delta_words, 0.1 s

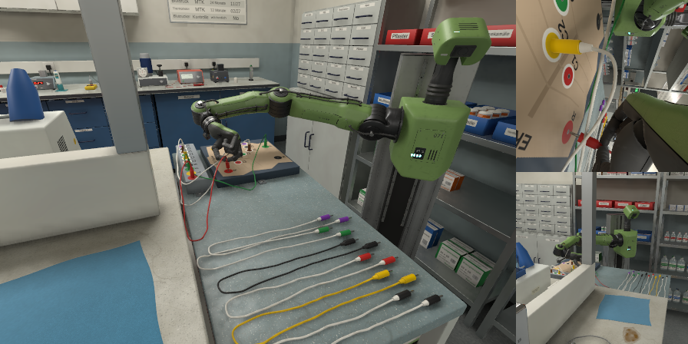R -95 336 741, -3 53 -85, 100 -5 -6, 0, tips 17 37 106, 19 53 107, 6 45 63, -11 43 55. Base. Camera 411, 0 45 89, 100 -1 0

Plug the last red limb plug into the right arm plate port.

R down 5t501505497i501494497m500500500r500500500 B500500500
